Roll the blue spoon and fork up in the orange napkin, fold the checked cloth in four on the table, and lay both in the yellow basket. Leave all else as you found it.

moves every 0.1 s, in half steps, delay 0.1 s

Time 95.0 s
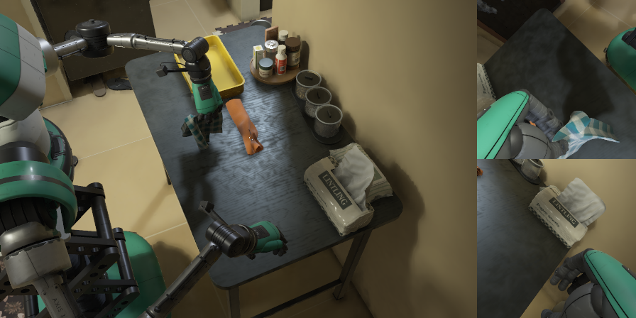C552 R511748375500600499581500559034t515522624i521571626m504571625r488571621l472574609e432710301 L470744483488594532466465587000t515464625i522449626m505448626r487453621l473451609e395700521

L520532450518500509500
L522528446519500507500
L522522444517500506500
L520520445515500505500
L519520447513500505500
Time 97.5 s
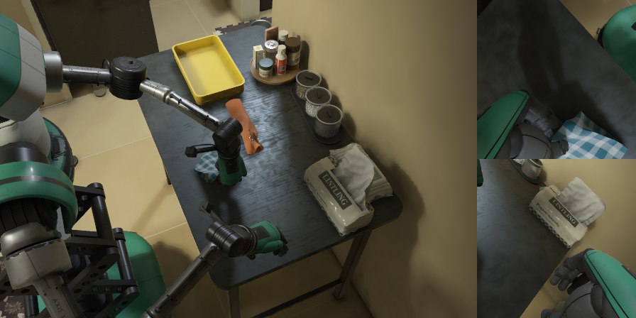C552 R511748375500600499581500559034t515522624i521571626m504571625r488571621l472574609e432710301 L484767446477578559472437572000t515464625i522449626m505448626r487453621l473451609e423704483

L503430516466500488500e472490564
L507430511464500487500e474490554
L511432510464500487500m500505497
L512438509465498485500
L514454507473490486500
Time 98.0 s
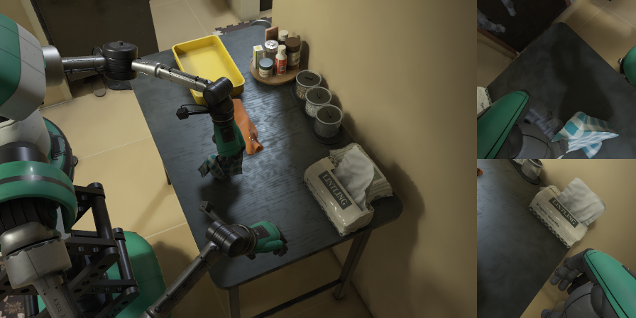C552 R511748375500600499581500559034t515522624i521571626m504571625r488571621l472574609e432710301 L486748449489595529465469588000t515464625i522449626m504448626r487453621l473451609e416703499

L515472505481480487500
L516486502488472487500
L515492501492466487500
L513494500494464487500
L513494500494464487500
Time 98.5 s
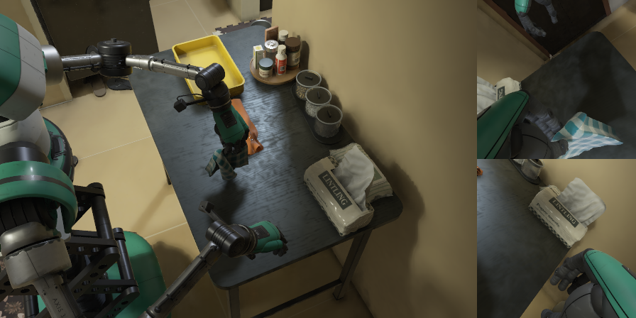C552 R511748375500600499581500559034t515522624i521571626m504571625r488571621l472574609e432710301 L490742449496599515447485583000t515464624i522449626m504448626r487453621l473451609e411705505

L515496501494464487500
L515498499494464487500
L515498499496464488500
L515498499496462488500
L517500500495462485500e493506502
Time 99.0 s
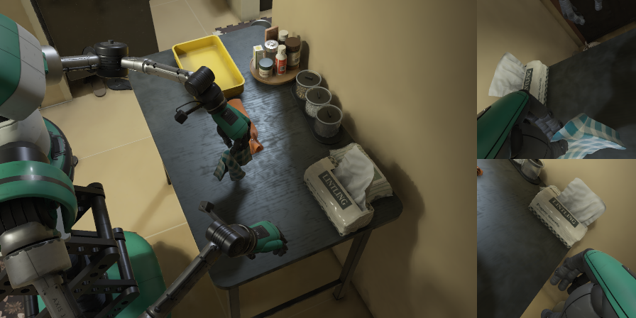C552 R511748375500600499581500559034t515522624i521571626m504571625r488571621l472574609e432710301 L495741448503599509420497559000t515464624i522449626m504448626r487453621l473451609e407708507

L517500500495464485500
L515498499494464487500
L516498497494464487500
L518498498496464488500
L516498497497464486500
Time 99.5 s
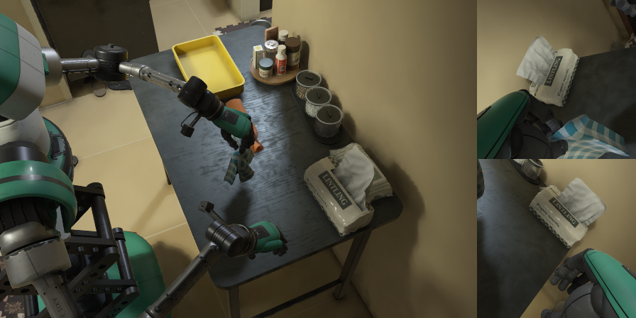C552 R511748375500600499581500559034t515522624i521571626m504571625r488571621l472574609e432710301 L499741448512599507405510530000t515464624i522449626m504448626r487453621l473451609e406710506

L515498499495464485500
L515500499494464487500
L515498499496464488500
L516500497496464488500
L516500497495462485500
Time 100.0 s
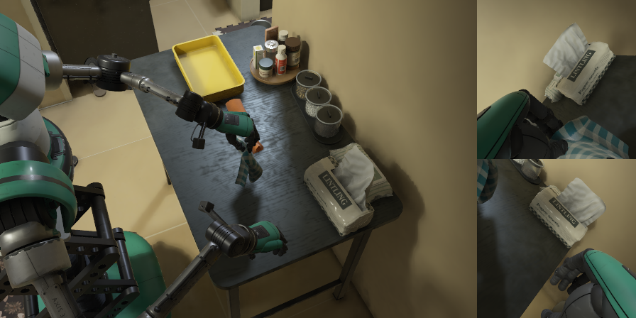C552 R511748375500600499581500559034t515522624i521571626m504571625r488571621l472574609e432710301 L504741448521597508402521498000t514464624i522449626m504448626r487453621l473451609e408715501

L516500497494462487500
L516498497496464488500
L516498497496466488500e517504470
L510500497497478490500
hold
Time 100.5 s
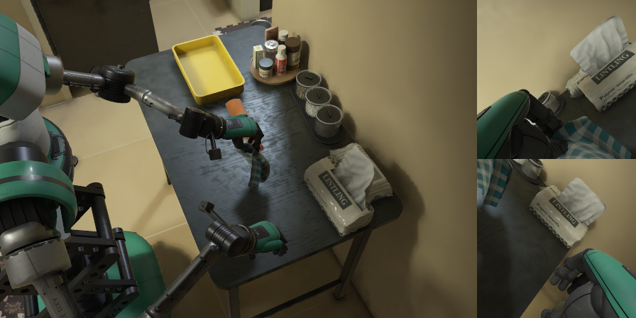C552 R511748375500600499581500559034t515522624i521571626m504571625r488571621l472574609e432710301 L509741447529595511411531466000t514464624i522449626m504448626r487453621l473451609e411718492

hold
hold
hold
hold
hold
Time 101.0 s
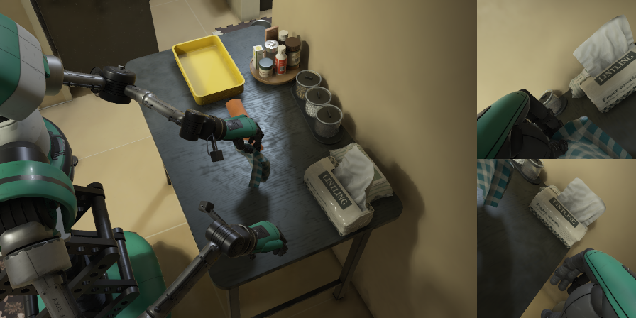C552 R511748375500600499581500559034t515522624i521571626m504571625r488571621l472574609e432710301 L509741447530595511412532465000t514464624i522449626m504448626r487453621l473451609e411718491

hold
hold
hold
hold
hold
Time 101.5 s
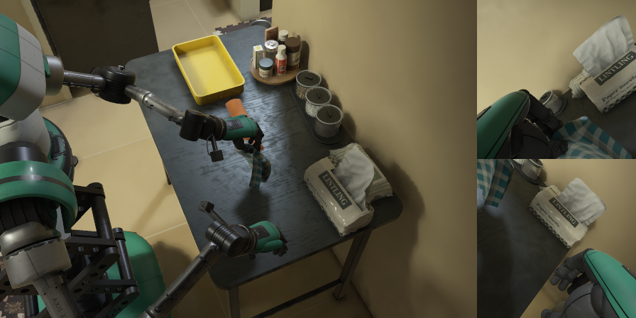C552 R511748375500600499581500559034t515522624i521571626m504571625r488571621l472574609e432710301 L509741447529595511412531465000t514464624i522449626m504448626r487453621l473451609e411718491

hold
hold
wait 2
L496506501507500488500
L490514498511500474500
L487520495514500467500
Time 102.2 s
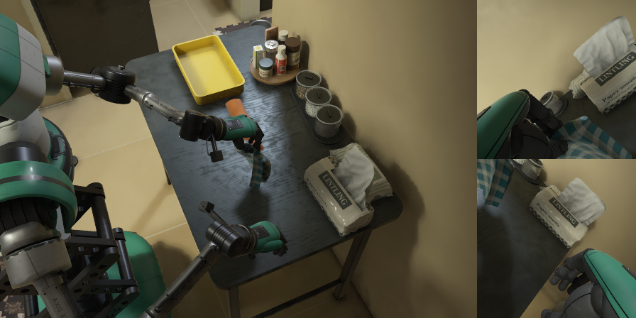C552 R511748375500600499581500559034t515522624i521571626m504571625r488571621l472574609e432710301 L509741447530595511412532465000t514464624i522449626m504448626r487453621l473451609e411719492

L485520495515500465500
L482522491514500467500
L476524489510500472500
L466530483508500477500
L456534482506500483500e476520502
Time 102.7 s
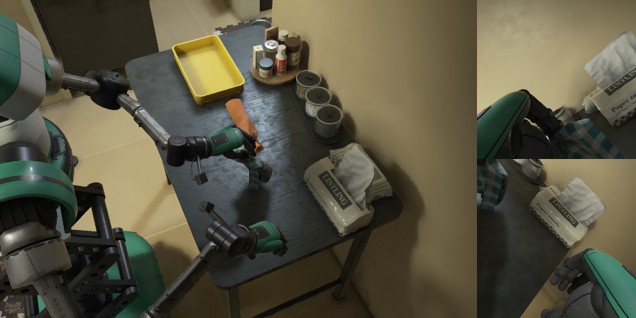C552 R511748375500600499581500559034t515522624i521571626m504571625r488571621l472574609e432710301 L506746446555580522425559471000t514464624i522449626m504448626r487453621l473451609e404725493

L450534480505500491500e478518501
L451534482504500495500e479518499
L452534480e478518496
L454536481e479518494
L456534480e481516493
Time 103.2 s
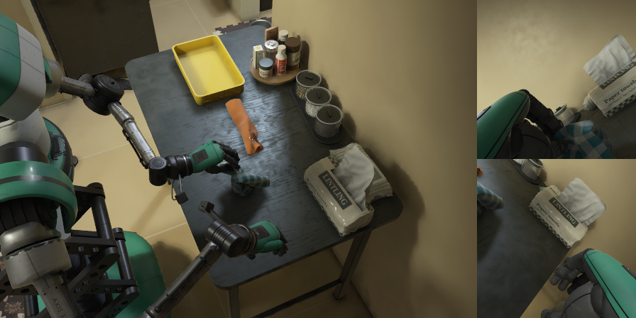C552 R511748375500600499581500559034t515522624i521571626m504571625r488571621l472574609e432710301 L493755441564573525432568474000t514464624i522449626m504448626r487453621l473451609e398730494

L459536483499498502500
L463536484
L464536487499500502500
L468534488499500504500
L472532490498500506500
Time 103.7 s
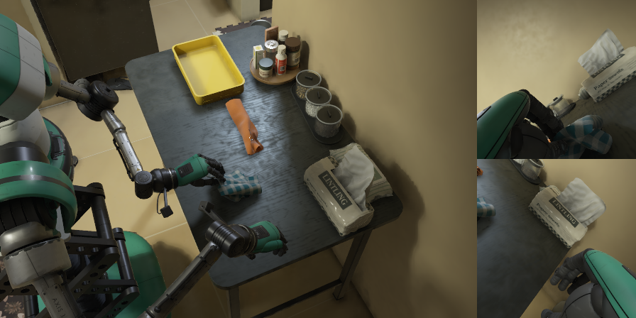C552 R511748375500600499581500559034t515522624i521571626m504571625r488571621l472574609e432710301 L482764437563574525431568473000t514464624i522449626m504448626r487453621l473451609e392735492

L476530489498500506500
L478528490499500504500
L488518493
L494506498
hold
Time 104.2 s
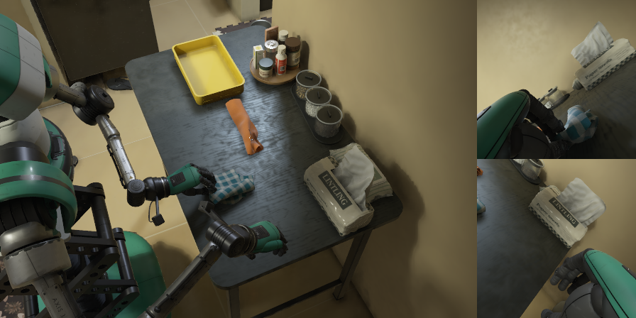C552 R511748375500600499581500559034t515522624i521571626m504571625r488571621l472574609e432710301 L476772434560576524429565472000t514464624i522449626m504448626r487453621l473451609e389737490

hold
hold
L500498500t502484495i498509497
Lt502491497i499502499m500499499r499493501l498494501
L498496499t501506500i500485502m500488500r499486501l497482501
Lt501516500i500479500m500479501r499477502l499475500
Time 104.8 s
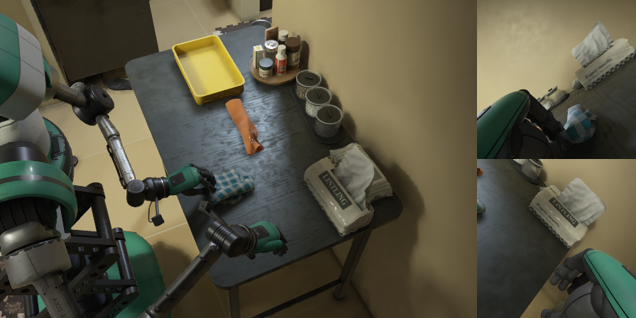C552 R511748375500600499581500559034t515522624i521571626m504571625r488571621l472574609e432710301 L476772434560576524429565472001t514464625i521449626m504447626r487450622l472448610e389737490

L496498499t501518500i500480499m500482499r500479500l501481500e505496504
L496498499i500485497m500488499r501486499l501490499
Lt500505500i500492499r501493499l501494499
L498498499i500496500
L496496499499500502500
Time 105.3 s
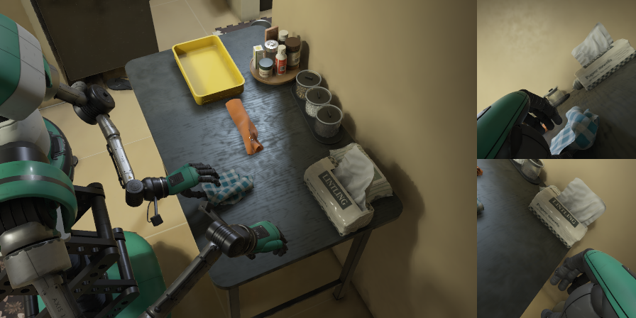C552 R511748375500600499581500559034t515522624i521571626m504571625r488571621l472574609e432710301 L476771434560576524429565472040t515481624i521426626m504426625r487426622l472425609e390737491

L492492499499500504500
L484488496495500507500
L480484497493500512500
L480478501493500519500
L487472508491500524500
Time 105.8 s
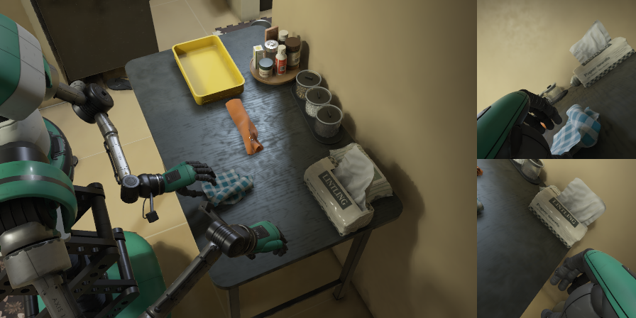C552 R511748375500600499581500559034t515522624i521571626m504571625r488571621l472574609e432710301 L472768434555581521425559470040t515481625i521425625m504426625r487425622l472423609e389737492

L493466514487500529500
L497466520485500535500e510484519
L499470532485500535500
L503478546488500534500
L503488563488500532500
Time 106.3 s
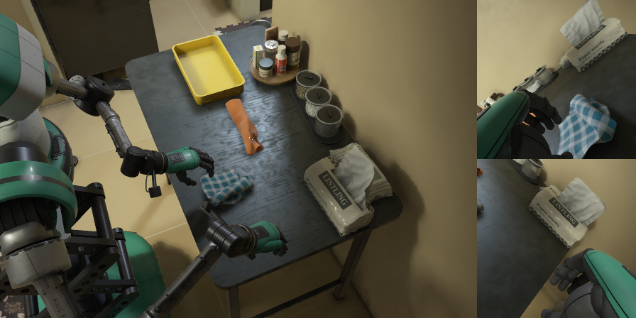C552 R511748375500600499581500559034t515522624i521571626m504571625r488571621l472574609e432710301 L470762437533594513413535466040t515481625i521425625m504426625r487425622l472423609e389734497

L503496573487500529500
L503502580487500529500e483472547
L502502575488500528500e487470542
L502500548494500517500
L500500517498500506500
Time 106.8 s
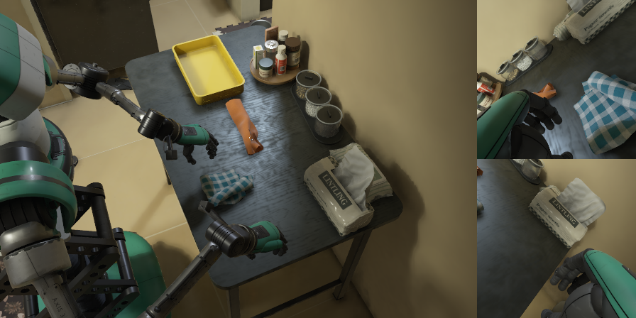C552 R511748375500600499581500559034t515522624i521571626m504571625r488571621l472574609e432710301 L470761457504600501407505463040t515481625i521425625m504426625r487425622l472423609e386728507

hold
hold
L542512490499506504500
L581526483498512506500
L582540479498512506500
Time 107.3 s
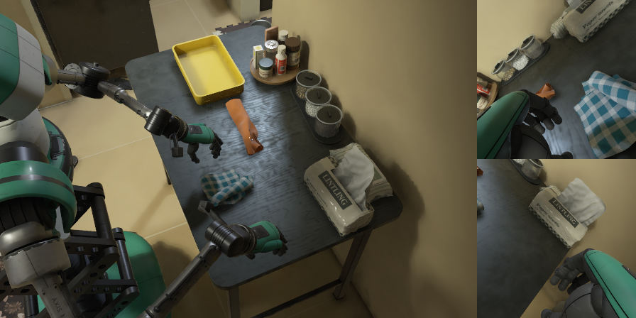C552 R510748375501600499581500559034t515522624i521571626m504571625r488571621l472574609e432710301 L475763456502600501406502466040t515481625i521425625m504426625r487425622l472423609e387727507

L556546480
L526530486
L508510495
hold
hold
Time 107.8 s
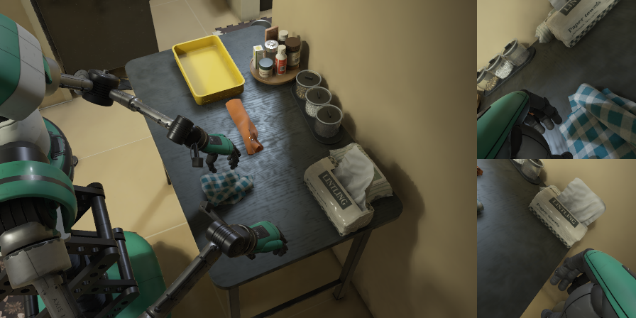C552 R511748375500600499581500559034t515522624i521571626m504571625r488571621l472574609e432710301 L485770453500600500405500470040t515481625i521425625m504426625r487425622l472423609e395728499

hold
hold
L500516500
L500530500499500502500
L500536500
L500530500
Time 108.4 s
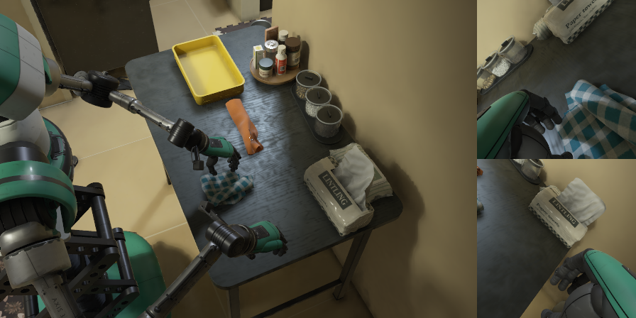C552 R511748375500600499581500559034t515522624i521571626m504571625r488571621l472574609e432710301 L485773453500600500405500470040t515481625i521425625m504426625r487425622l472423609e395729499

L498520499
hold
hold
hold
Lt500501500
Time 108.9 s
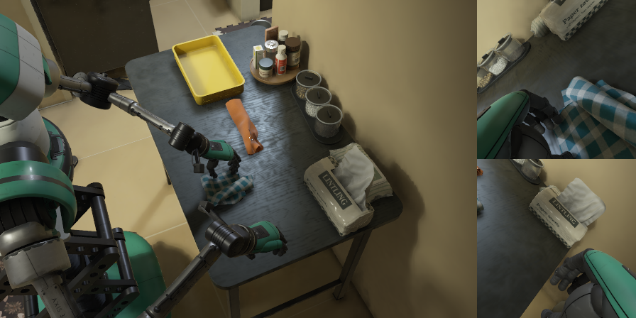C552 R510748375500600499581500559034t515522624i521571626m504571625r488571621l472574609e432710301 L485777453500600500405500470040t515480625i521425625m504426625r487425622l472423609e394730498

Lt500496500i501502500m500502500r500503500l500503500
L496504501t500494500i500505500m500504500r500506500l500505500
L494502500l500505500
L494502500t500495500m500504500r500506500l500505500
L493502502t500495500i500505500m500504500r500506500l500505500
L491502501m500504500r500506500l501505500
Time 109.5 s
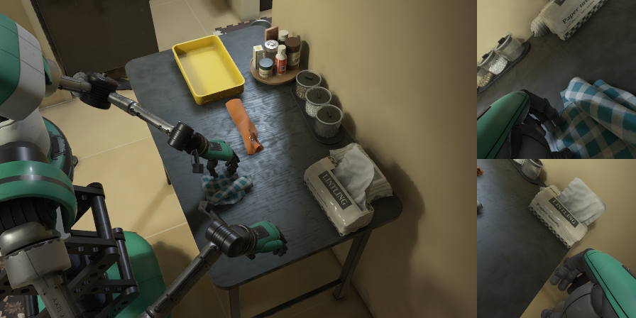C552 R511748375500600499581500559034t515522624i521571626m504571625r488571621l472574609e432710301 L485777453500600500405500470031t515475625i521429625m504430625r487431622l472428609e394730498

L491502501t500495500i500505500m500504500r500506500l501505500e497496508
L491502501t500495500i500505500m500504500r500506500l500505500
L493502502i500505500m500504500r500506500l500505500
L494502500t500495500i500505500m500504501r500506500l500505500
L492502499t500495500i500506500m500504501r500506500l500505500
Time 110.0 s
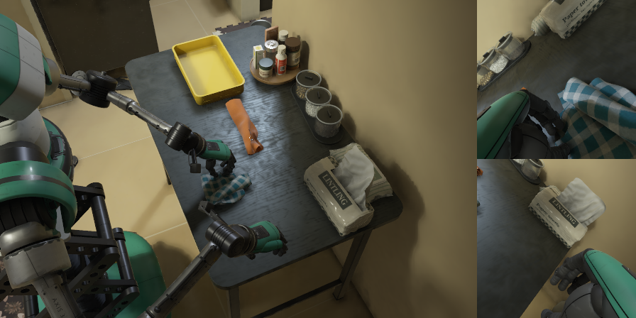C552 R511748375500600499581500559034t515522624i521571626m504571625r488571621l472574609e432710301 L483777453500600500405500470018t515468625i521435626m504436625r487441622l472436609e393729500

L491502501t500495500i500506500m500505500r500506500l500505500
L491502501t499495500i500506500m500506500r500506500l500505500
L491502501t499495500i500507500m500506500r500506500l500505500
L491502501t499495500i500507500m500505500r500505499l500505500
L493504502t500493499i500508499m500506499l500505500
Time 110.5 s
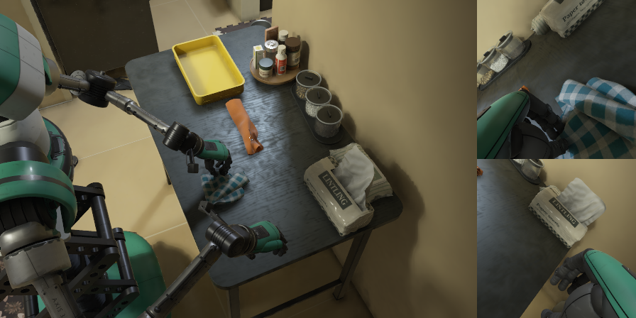C552 R511748375500600499581500559034t515522624i521571626m504571625r488571621l472574609e432710301 L481776453500600500405500470004t515462625i521442626m504443626r487450622l472444609e392730500

L494504500t500493499i500508498m500506499l500505500
L494504500t500493499i500508498m500506499l500504500
L496500501t500497499i500503499m500507499
L497484501t501493497i499505498m500503498
L499468502t501486495i499508497m500505497
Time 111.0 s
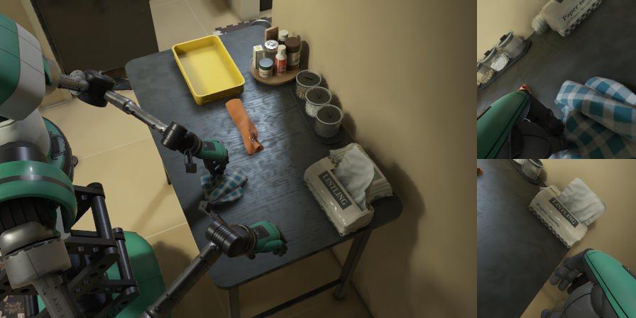C552 R511748375500600499581500559034t515522624i521571626m504571625r488571621l472574609e432710301 L480776453500600500405500470000t515461626i522447627m504448627r487453621l472450609e391730501

L499456502t502480494i499511497m501505497
L499452502501502498500t502480493i499511496
L501452503
L501456503t502481493
L499474502
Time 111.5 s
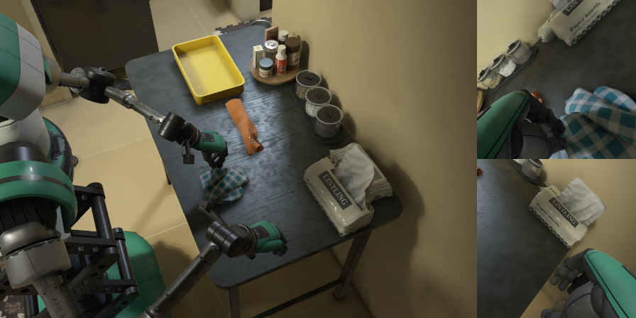C552 R511748375500600499581500559034t515522624i521571626m504571625r488571621l472574609e432710301 L480766454501600500404501470000t514460625i522447626m504448626r487453621l472451609e392728503

L499490502
hold
hold
hold
hold
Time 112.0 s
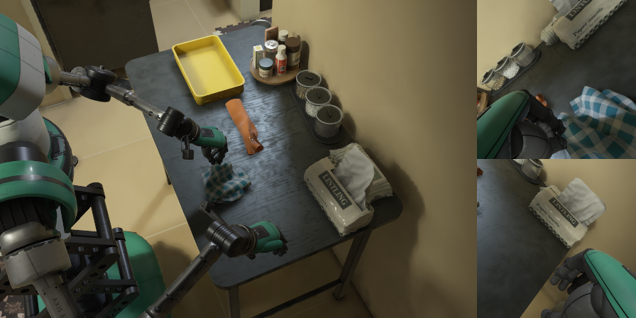C552 R511748375500600499581500559034t515522624i521571626m504571625r488571621l472574609e432710301 L480763454500600500404500471000t514460625i522447626m504448626r487453621l472451609e393727503

hold
L506468496502496494500e512490502
L509436493504494489500e521484501
L510420489505494485500e524484498
L510422489505494485500e525486494
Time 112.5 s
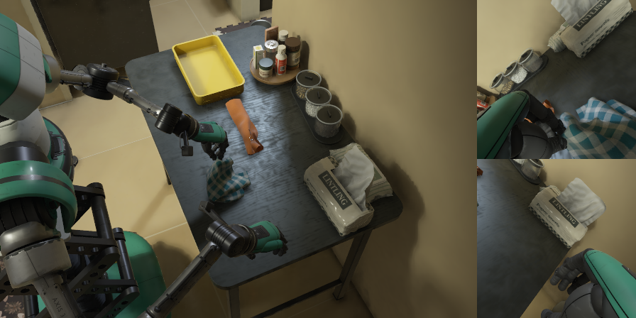C552 R511748375500600499581500559034t515522624i521571626m504571625r488571621l472574609e432710301 L482755453506600502405506468000t514460625i522447626m504448626r487453621l472451609e395725503

L512422490505492485500e526484492
L512420491506494483500e529482491
L512418490508496479500e528480493
L512418490510498478500
L514414490511500476500
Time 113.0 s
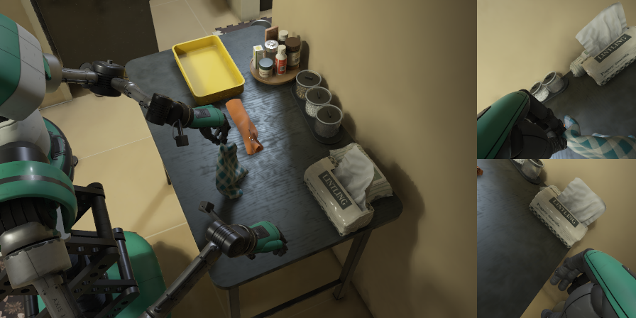C552 R511748375500600499581500559034t515522624i521571626m504571625r488571621l472574609e432710301 L486734451522597508409523464000t514460625i522447626m504448626r487453621l472451609e402721501

L514414490511500476500
L514416490509500476500
L514416490509500476500e527470497
L514416490511500476500e527466497
L514422490510500478500e525468494
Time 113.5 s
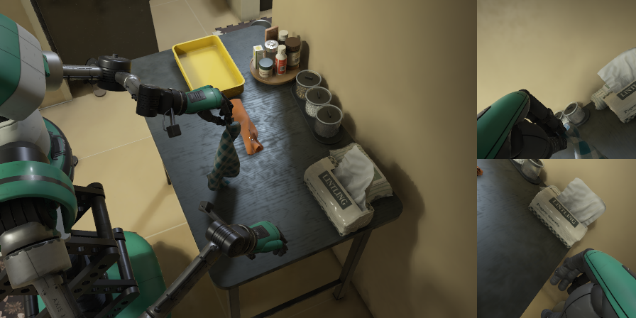C552 R511748375500600499581500559034t515522624i521571626m504571625r488571621l472574609e432710301 L490714449540590515416543467000t514460625i522447626m504448626r487453621l472451609e409715500

L508450495505500485500
L503480497
hold
hold
hold
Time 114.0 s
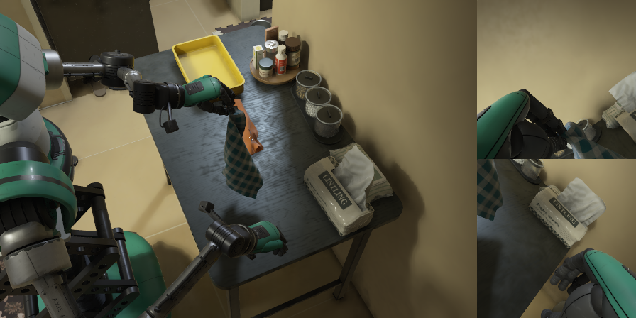C552 R511748375500600499581500559034t515522624i521571626m504571625r488571621l472574609e432710301 L492703447549585519421553469000t514460625i522447626m504448626r487453621l472451609e412710499

hold
hold
L499500502
hold
hold
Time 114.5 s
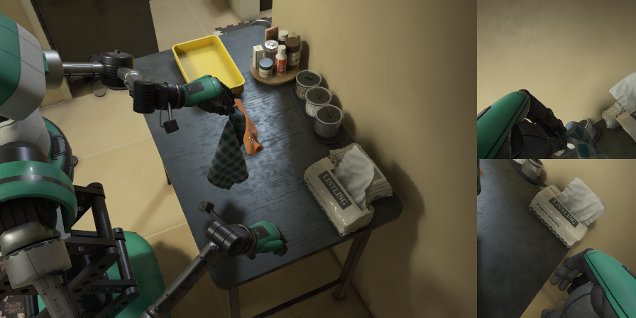C552 R511748375500600499581500559034t515522624i521571626m504571625r488571621l472574609e432710301 L492703448549585519421553469000t514460625i522447626m504448626r487453621l472451609e412710499

hold
hold
hold
hold
hold
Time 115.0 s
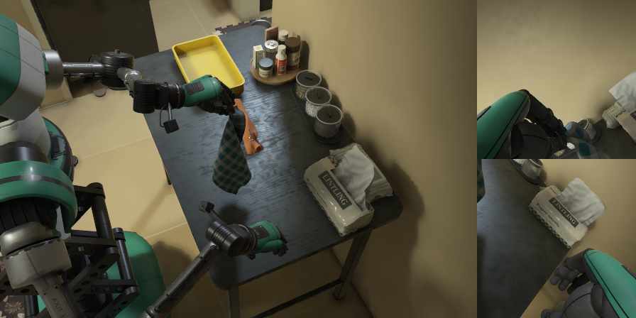C552 R511748375500600499581500559034t515522624i521571626m504571625r488571621l472574609e432710301 L492703448549585519421553469000t514460625i522447626m504448626r487453621l472451609e412710499

hold
hold
hold
hold
hold
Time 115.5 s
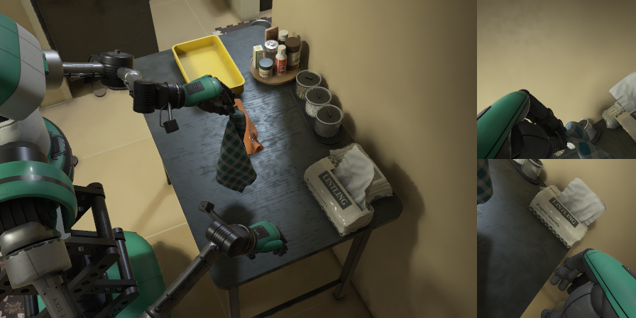C552 R511748375500600499581500559034t515522624i521571626m504571625r488571621l472574609e432710301 L492703448549585519421553469000t514460625i522447626m504448626r487453621l472451609e412710499

hold
hold
hold
hold
hold
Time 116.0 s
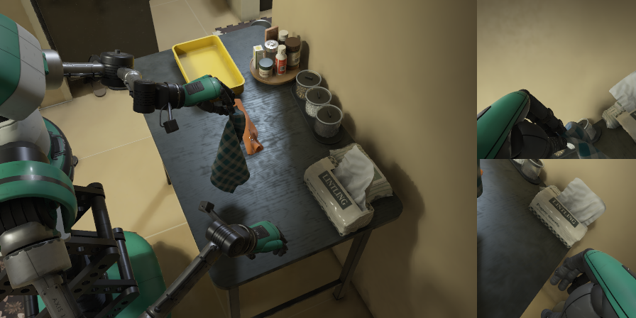C552 R511748375500600499581500559034t515522624i521571626m504571625r488571621l472574609e432710301 L492703448549585519421553469000t514460625i522447626m504448626r487453621l472451609e412710499

hold
hold
hold
hold
hold
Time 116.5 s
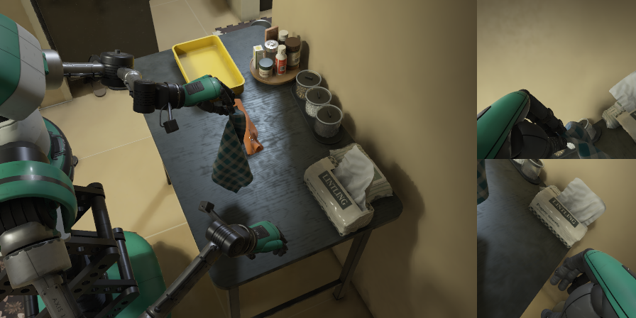C552 R511748375500600499581500559034t515522624i521571626m504571625r488571621l472574609e432710301 L492703448549585519421553469000t514460625i522447626m504448626r487453621l472451609e412710499

hold
hold
hold
hold
hold
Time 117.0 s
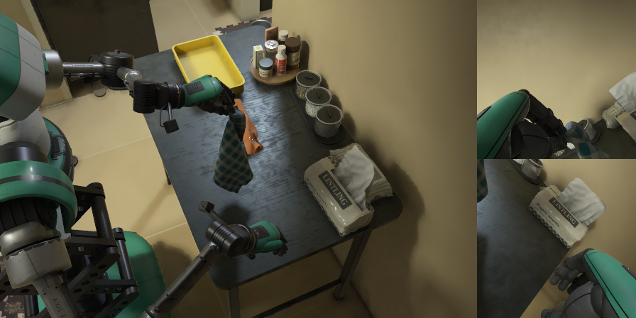C552 R511748375500600499581500559034t515522624i521571626m504571625r488571621l472574609e432710301 L492703448549585519421553469000t514460625i522447626m504448626r487453621l472451609e412710499

hold
hold
hold
hold
hold
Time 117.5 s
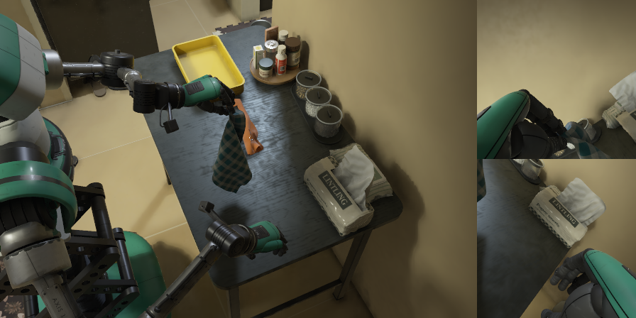C552 R511748375500600499581500559034t515522624i521571626m504571625r488571621l472574609e432710301 L492703448549585519421553469000t514460625i522447626m504448626r487453621l472451609e412710499

hold
hold
hold
hold
hold
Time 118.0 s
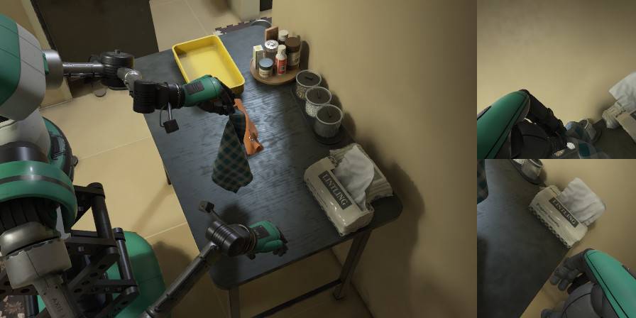C552 R511748375500600499581500559034t515522624i521571626m504571625r488571621l472574609e432710301 L492703448549585519421553469000t514460625i522447626m504448626r487453621l472451609e412710499

hold
hold
hold
hold
hold
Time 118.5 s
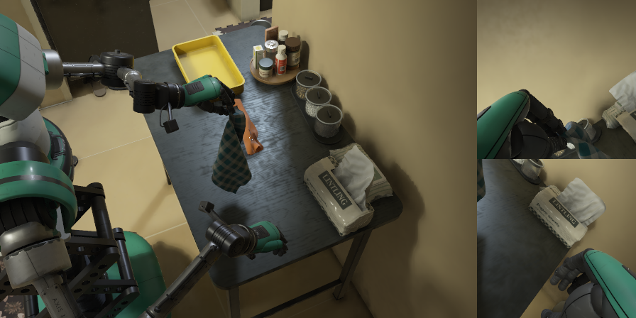C552 R511748375500600499581500559034t515522624i521571626m504571625r488571621l472574609e432710301 L492703448549585519421553469000t514460625i522447626m504448626r487453621l472451609e412710499

hold
hold
hold
hold
hold
hold
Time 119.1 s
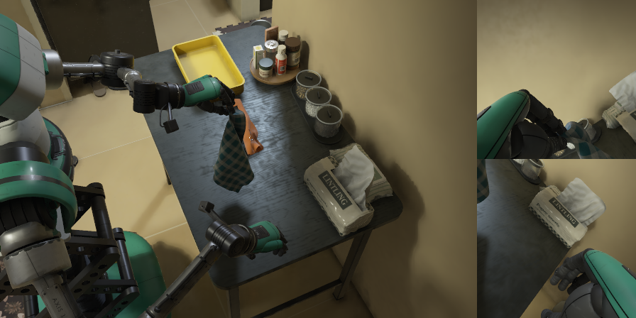C552 R511748375500600499581500559034t515522624i521571626m504571625r488571621l472574609e432710301 L492703448549585519421553469000t514460625i522447626m504448626r487453621l472451609e412710499

hold
hold
hold
hold
hold
